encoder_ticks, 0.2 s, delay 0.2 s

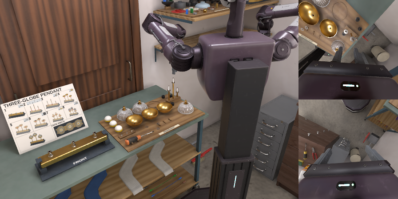R joints -23 129 22 109 -76 32 156, 424 -370 364, -7 -3 -100, 48 88 -6, 110. L joints 114 23 -128 83 -65 26 31, 559 161 262, -1 0 -100, 89 -46 -1, 36. Torso joints 856. Base. Camera -986 472 933, 87 -7 -49, -10 -99 -4
1783,3514,2304,3291,1185,2409,3827,110,3346,2309,596,2989,1305,2338,2397,36,856,0,0,2048

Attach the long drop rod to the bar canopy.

1785,3512,2303,3293,1185,2408,3827,110,3283,2263,599,2887,1315,2332,2135,36,856,0,0,2048
